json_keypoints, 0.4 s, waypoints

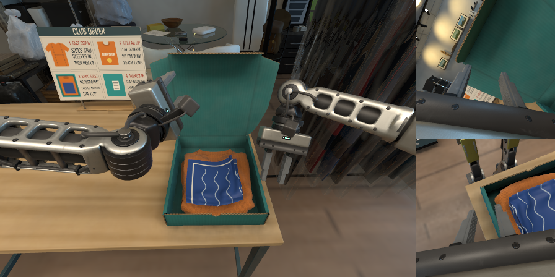R 406 -163 922, -51 18 -84, 16 98 11, 33. L 512 76 1111, 98 -19 -1, -6 -29 -95, 50. Base. Head 0 42. Camera 124 0 1307, 74 0 -67, 0 -100 0
{"right": {"points": [467.1, -184.8, 1022.8, 401.2, -189.0, 919.2, 409.8, -136.8, 925.2]}, "left": {"points": [394.6, 98.4, 1111.7, 510.3, 65.6, 1077.5, 514.6, 86.1, 1144.5]}, "base": [0.0, 0.0, 0.000], "head": [0.001, 0.733]}

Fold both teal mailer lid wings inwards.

{"right": {"points": [473.7, -230.1, 1033.1, 401.1, -207.4, 936.0, 422.7, -156.0, 948.7]}, "left": {"points": [399.4, 134.9, 1111.0, 505.9, 82.9, 1071.2, 520.2, 111.9, 1133.6]}, "base": [-0.1, 0.0, 0.000], "head": [0.001, 0.736]}
